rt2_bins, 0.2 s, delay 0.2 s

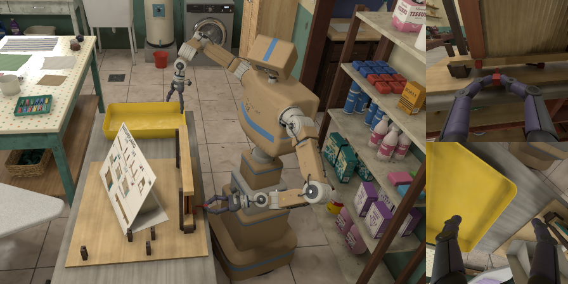R 422 -298 196, 19 6 -98, -26 97 1, 126, tips 0 -74 146, 0 74 147. L 457 311 42, 93 -32 -15, -33 -94 0, 8, tips 0 12 145, 0 -13 146. Base. Camera 854 1249 1173, -32 -73 -61, -93 37 4

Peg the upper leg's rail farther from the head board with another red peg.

0 128 128 128 128 128 128 0 128 128 128 128 128 128 128 128 129 128 128 128 255 128 128 128 128 128 128 128 128 128
